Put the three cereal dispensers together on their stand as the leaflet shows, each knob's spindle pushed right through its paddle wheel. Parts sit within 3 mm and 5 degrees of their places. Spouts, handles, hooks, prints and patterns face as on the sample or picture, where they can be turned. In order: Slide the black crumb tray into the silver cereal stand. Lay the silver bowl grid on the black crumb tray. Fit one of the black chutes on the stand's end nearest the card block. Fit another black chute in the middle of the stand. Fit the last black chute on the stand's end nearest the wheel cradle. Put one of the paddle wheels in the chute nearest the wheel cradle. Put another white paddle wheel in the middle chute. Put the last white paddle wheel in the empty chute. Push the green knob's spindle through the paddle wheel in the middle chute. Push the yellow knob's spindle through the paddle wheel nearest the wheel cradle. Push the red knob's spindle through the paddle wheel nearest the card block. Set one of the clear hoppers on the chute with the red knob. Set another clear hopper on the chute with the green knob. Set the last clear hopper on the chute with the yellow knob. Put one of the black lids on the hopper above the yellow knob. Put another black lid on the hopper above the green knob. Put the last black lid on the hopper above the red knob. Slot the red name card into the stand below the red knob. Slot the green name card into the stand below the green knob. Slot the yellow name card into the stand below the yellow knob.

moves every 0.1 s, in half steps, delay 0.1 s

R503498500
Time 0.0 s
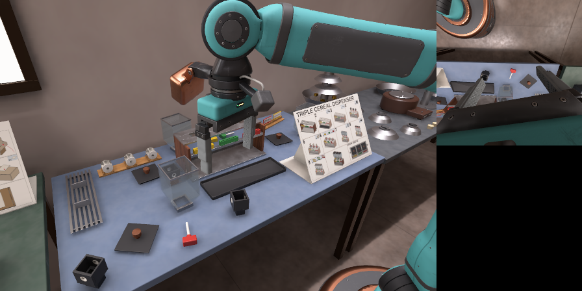C530 R506568353500600500431500428110

E503509
E511533
E522567
E533602
E542629
E546642
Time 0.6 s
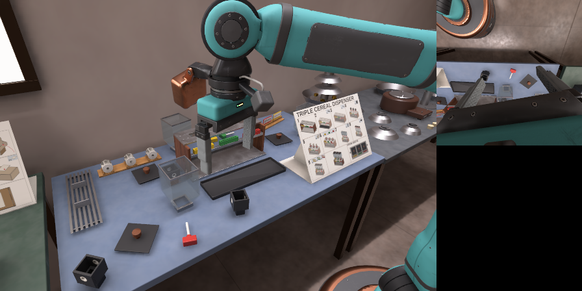C530 R506568353500600500431500428110

E545639
E539619
E528586
hold
hold
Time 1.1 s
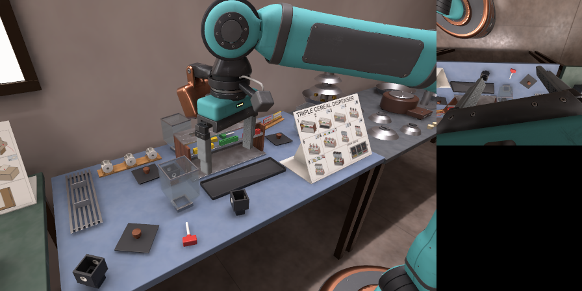C530 R506568353500600500431500428110

hold
hold
hold
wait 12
R507506513500506500460
R511520526500514500460
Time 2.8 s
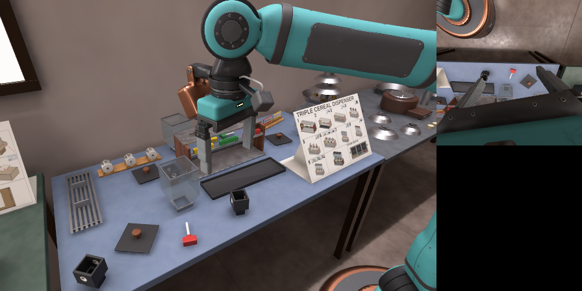C530 R506568353500600500431500428110

R519542551500528500460
R525562575500538500460
R531580596500550500470
R535592610502556501500
R537598616502562501500
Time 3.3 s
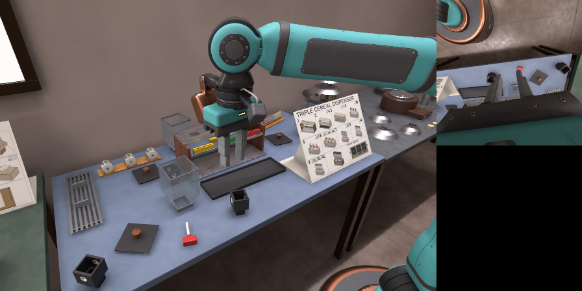C530 R509577364501600500418500443030

R538600619502562501500
R538600619502562501500
R536602619502562501500
R536600619502562500500
R537600620502564500500
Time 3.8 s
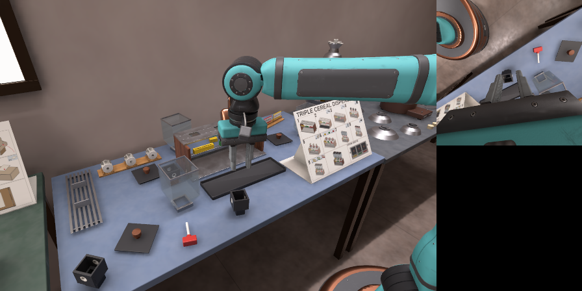C530 R516599388500600499401500484030

R538600619502564500500
R536602619502564500500
R536602619502562500500
R535602619502562500500
R536602619502562499500
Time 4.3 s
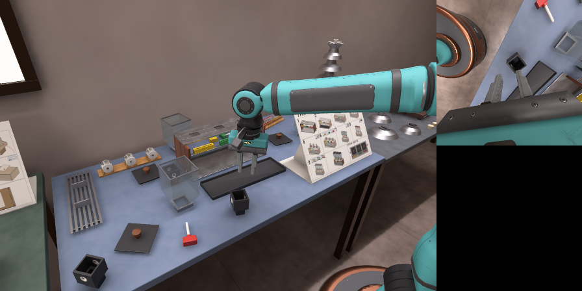C530 R523620413500600499404500529030

R536600619502562499500
R535602619502562499500
R535600618502562499500
R533596611502558499500
R530584600503552500500
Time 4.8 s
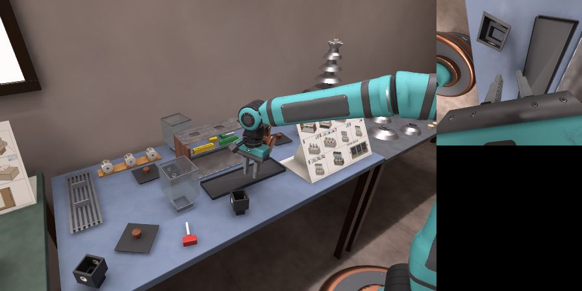C530 R530642437500600499427500568030

R524566578503542500500
R517546556503530500500
R510524531
hold
R501500503500502500500
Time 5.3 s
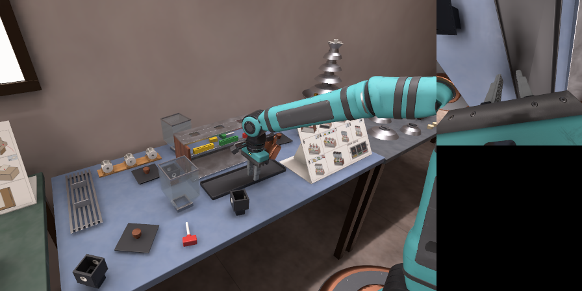C530 R535655453500600500449500586030

hold
hold
R501498498
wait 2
R502496497
hold
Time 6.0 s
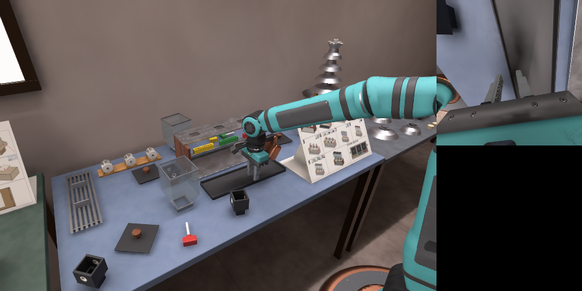C530 R535656454500600500450500587030

hold
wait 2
E500493
E500471
E500438
E500403
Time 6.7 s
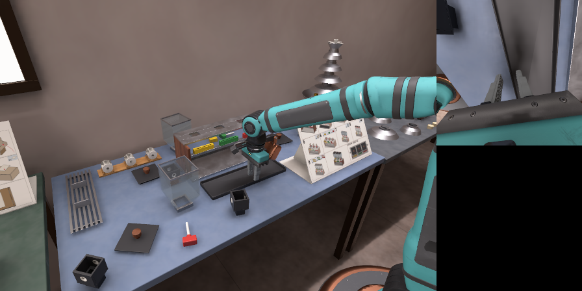C530 R535656453500600500450500587030

E500374
E500356
E500353
E500365
E500391
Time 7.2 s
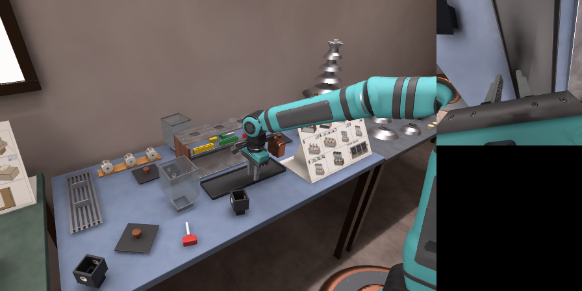C530 R535656453500600500450500587030

E500427
hold
hold
hold
hold
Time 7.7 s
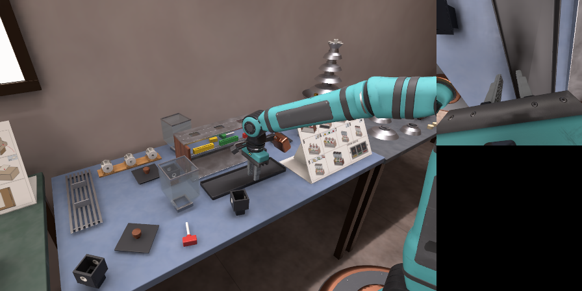C530 R535656453500600500450500587030

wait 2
R501506498
R500516500
R500530500
R498540499
R501538498
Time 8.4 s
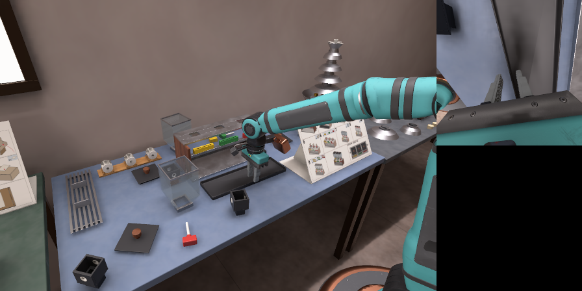C530 R535658453500600500450500587030

R501530498
R501516498502500501500
hold
hold
hold
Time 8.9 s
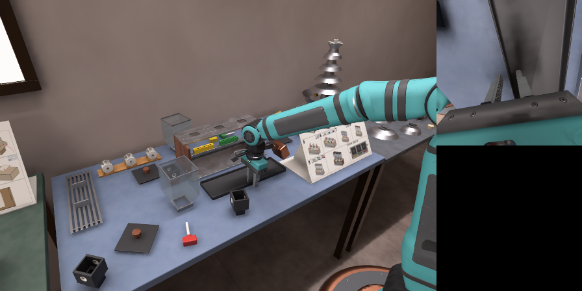C530 R535664453500600500450500587030

hold
hold
R500498500500500500470
hold
hold
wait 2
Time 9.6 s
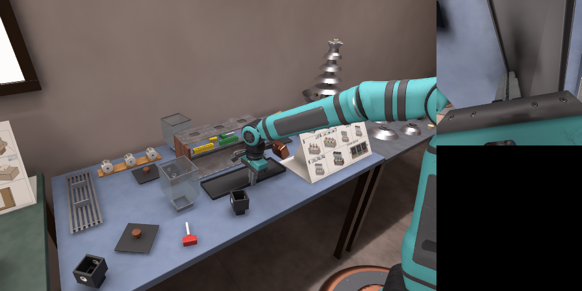C530 R534664453500600500450500587002

hold
R503496499
R503492499
R502484501
R495470509
R490458517500498500500
R482454531
R479460541500496500500
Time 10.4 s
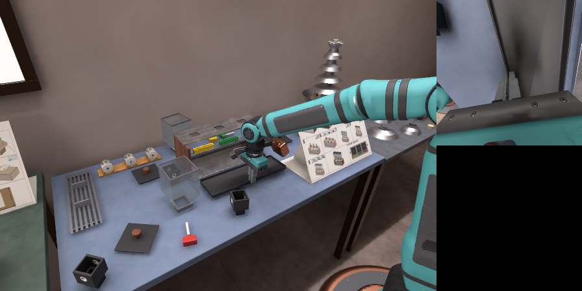C530 R534661455500600500450500586002

R476474544500496500500
R477490542
R484504530
R490510520
hold
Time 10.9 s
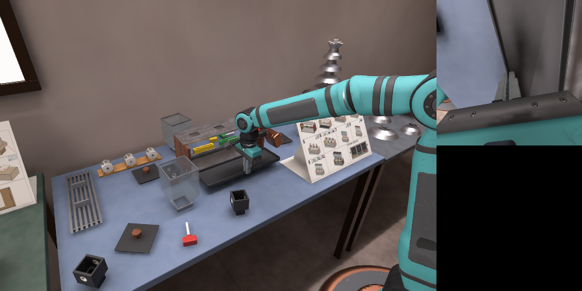C530 R529657463501600499448501585002

hold
hold
R497498501502498501500
R494498506
R489498514
R486498522502500501500
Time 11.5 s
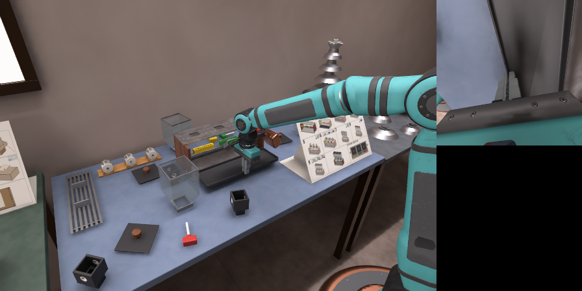C530 R528658464500600500447500585002

R481498531
R478498536
R475500541502500501500
R475502541
R480510532
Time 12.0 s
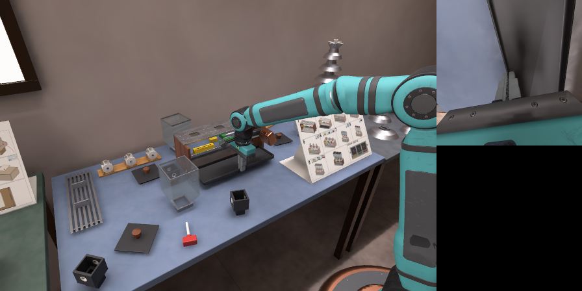C530 R524658471500600500447500585002

R486514522
R494516510
R500512504
R502506501
hold
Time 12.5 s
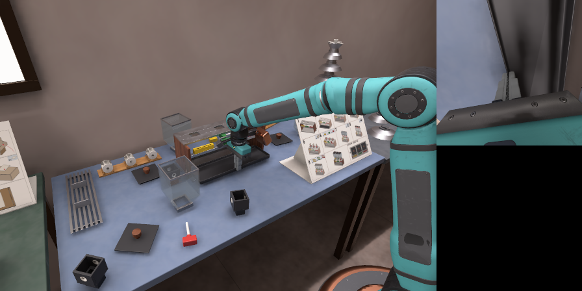C530 R521662475500600500447500585002

R501500498
hold
hold
R501500498500500500512
hold
hold
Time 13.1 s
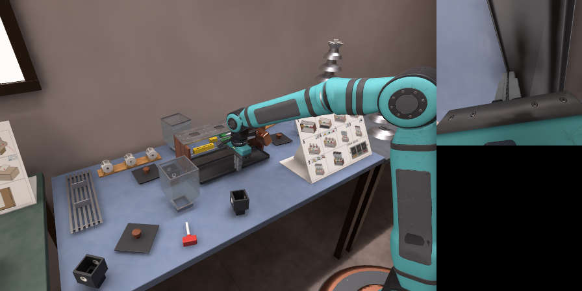C530 R521662475500600501447499585011

hold
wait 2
R501488498500498500540
R501476498501496498540
R504456498503490495540
R505442496505480492540
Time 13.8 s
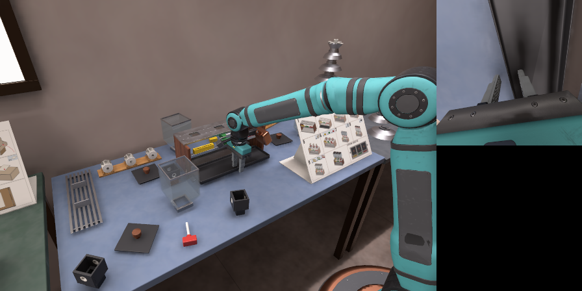C530 R521660475500600501446499584048

R509436494512462486534
R512442494517446483500
R513460493524432478500
R515476492528426479500
R512486492531422481500
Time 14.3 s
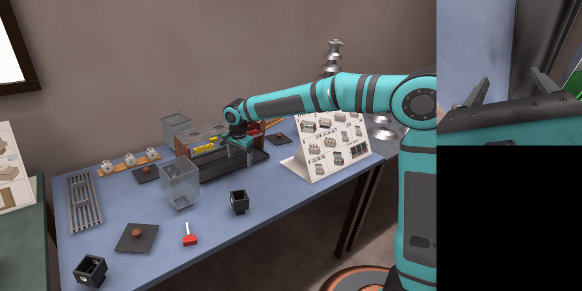C530 R523650474509599513421499562090

R510492493533422484500
R507494492536420487500
R505494491538420492500
R504492491539420498500
R503494490537422503500
